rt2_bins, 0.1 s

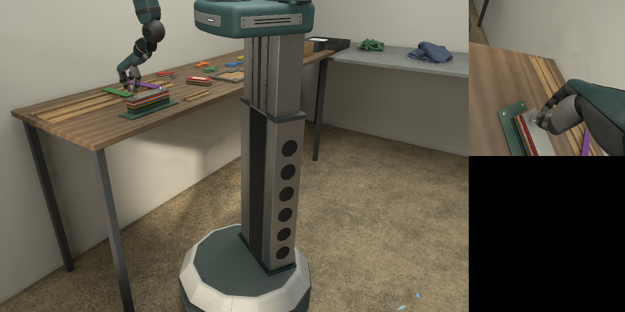R 327 -284 954, -8 -13 -99, 80 -60 1, 3, tips 15 33 124, 16 59 125, 7 45 63. Base. Camera 522 1060 1325, -37 -81 -45, -91 42 -1

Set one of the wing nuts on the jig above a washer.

0 128 128 128 128 128 128 255 128 128 128 128 128 128 128 128 129 128 128 128
